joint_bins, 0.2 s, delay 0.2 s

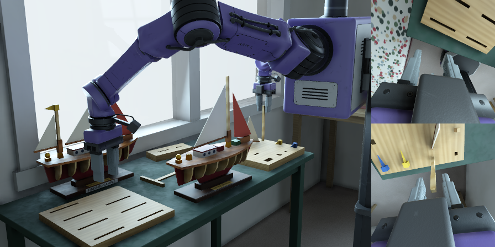R joints 114 63 29 66 -42 -71 -72, 497 -580 181, 0 0 -100, 99 -16 0, 34. L joints 136 62 13 92 -49 -67 30, 477 480 212, 0 0 -100, 4 -100 0, 45. Torso joints 832. Base. Camera -268 1235 598, 53 -81 -24, -84 -55 -2

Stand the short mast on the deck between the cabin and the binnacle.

127 127 128 127 129 128 127 93 128 128 128 128 128 128 128 121 128 128 128 128
